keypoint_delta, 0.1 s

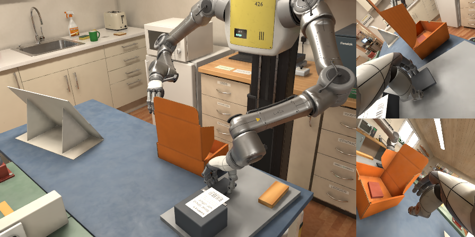R -122 589 1255, -4 88 -47, -7 -47 -88, 43, tips 14 22 135, 25 81 135, 6 80 136, -11 81 132. L 109 700 867, -2 100 1, 70 2 -71, 49, tips 13 -16 134, 25 -80 135, 7 -81 135, -11 -81 132. Base. Camera 1592, -3 45 89, 100 6 0

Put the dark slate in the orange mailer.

R501500501500501503499497495t500500500i500500500m500500500r500499500 L501490500490500512511500491t503462490i498521495m500511497r500505499 B500500500
